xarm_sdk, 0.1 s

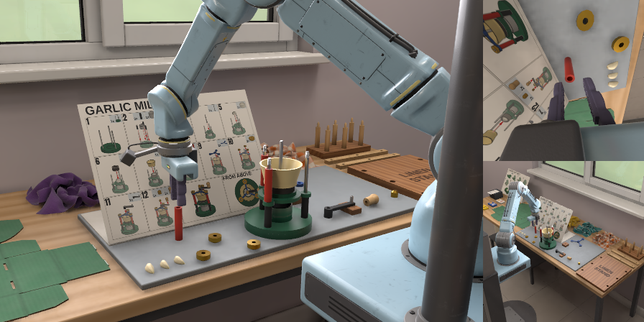R 536 263 868, 0 0 -100, -99 10 0, 28. Base. Camera -412 693 1252, 81 -50 -29, -52 -85 1
arm.set_servo_cartesian([535.8, 262.7, 868.0, 179.8, -0.3, -95.9])
arm.set_gripper_position(331)
base.move(0.0, 0.0, 0.0)

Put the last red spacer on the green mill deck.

arm.set_servo_cartesian([535.9, 262.0, 864.6, 180.0, 0.0, -95.8])
base.move(0.0, 0.1, 0.0)
